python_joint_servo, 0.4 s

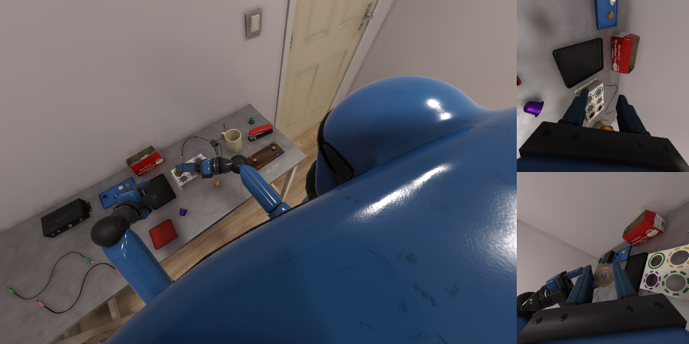R joints -1 -6 109 77 -53 159, 532 -34 957, 61 79 -4, 48 -41 -77, 36. L joints -5 -2 129 17 -79 -104, 531 110 945, 68 -35 -64, 60 -23 77, 51. Torso joints 630. Base. Camera 80 -42 1538, 37 -31 -88, -65 -76 0
right.servo_j([-0.016, -0.106, 1.905, 1.350, -0.929, 2.772])
right.gripper.move(0.036)
left.servo_j([-0.092, -0.040, 2.247, 0.295, -1.378, -1.815])
left.gripper.move(0.051)
torso.move(0.630)
base.move(0.000, 0.000, 0.000)

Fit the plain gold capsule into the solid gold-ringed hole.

right.servo_j([-0.018, -0.067, 1.989, 0.915, -1.049, 2.716])
right.gripper.move(0.033)
left.servo_j([-0.069, 0.010, 2.138, -0.003, -1.349, -2.329])
